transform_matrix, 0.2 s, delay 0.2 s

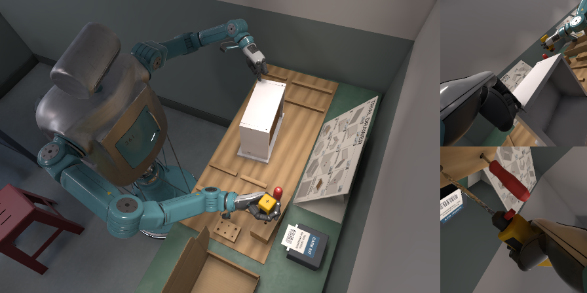R 733 -82 250, 93 -37 3, 36 92 13, 0, tips 18 54 99, 24 49 111, 5 41 99. L 452 433 255, 36 -26 -90, -82 38 -44, 0, tips 21 -44 80, 18 -45 124, 6 -44 75. Base. Camera 795 -371 1172, -32 42 -85, 88 46 -11
right matrix: 0.077 0.359 0.930 0.733 0.113 0.924 -0.366 -0.082 -0.991 0.134 0.030 0.250; gripper: 0.000; thumb: 0.018 0.054 0.099; index: 0.024 0.049 0.111; middle: 0.005 0.041 0.099
left matrix: -0.454 -0.816 0.357 0.452 -0.888 0.378 -0.263 0.433 0.079 -0.436 -0.896 0.255; gripper: 0.000; thumb: 0.021 -0.044 0.080; index: 0.018 -0.045 0.124; middle: 0.006 -0.044 0.075
base: 0.000 0.000 0.000

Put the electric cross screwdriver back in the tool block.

right matrix: 0.072 0.359 0.931 0.732 0.116 0.924 -0.365 -0.082 -0.991 0.134 0.025 0.243; thumb: 0.025 0.077 0.079; index: 0.017 0.036 0.101; middle: 0.006 0.030 0.085
left matrix: -0.453 -0.816 0.358 0.453 -0.888 0.378 -0.263 0.432 0.079 -0.437 -0.896 0.247; index: 0.017 -0.048 0.124; middle: 0.006 -0.043 0.075
